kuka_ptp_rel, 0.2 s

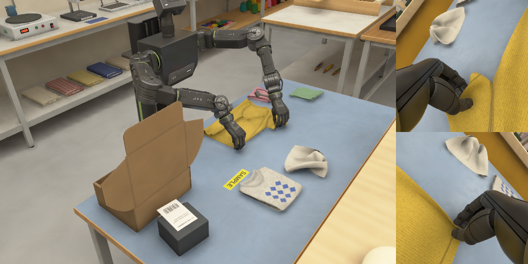R joints 96 41 -113 98 55 -54 74, 593 -167 13, -1 1 -100, 100 0 -1, 6, tips 12 28 105, 18 46 106, 4 48 106, -10 48 102, -23 48 92. L joints 98 25 -120 77 85 -32 30, 640 81 13, 0 0 -100, -87 50 1, 12, tips 12 -25 104, 18 -50 106, 4 -49 106, -11 -49 103, -23 -50 92. Torso joints 613. Base. Camera 1276 -1188 882, -56 63 -55, 76 65 -4

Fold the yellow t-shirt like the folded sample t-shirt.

R: PTP_REL {A1 -0.08, A2 0.02, A3 -0.02, A4 -0.02, A5 -0.06, A6 0.05, A7 0.01}
R: GRIP(0.1)
R: SET_thumb({thumb_x 0.2, thumb_y 3.7, thumb_z -0.4})
R: SET_index({index_x 0.1, index_y -3.2, index_z -1.7})
R: SET_middle({middle_x 0.0, middle_y -2.7, middle_z -0.6})
R: SET_ring({ring_x 0.0, ring_y -3.1, ring_z 0.1})
R: SET_little({little_x -0.8, little_y -3.1, little_z 0.0})
L: PTP_REL {A1 -0.07, A2 -0.03, A3 0.04, A4 -0.13, A5 0.10, A6 -0.01, A7 -0.14}
L: GRIP(2.8)
L: SET_thumb({thumb_x -0.8, thumb_y -2.7, thumb_z -0.8})
L: SET_index({index_x 0.1, index_y 3.5, index_z -0.3})
L: SET_middle({middle_x 0.0, middle_y 3.2, middle_z -0.9})
L: SET_ring({ring_x 0.0, ring_y 3.6, ring_z 0.1})
L: SET_little({little_x 0.4, little_y 3.1, little_z 0.0})
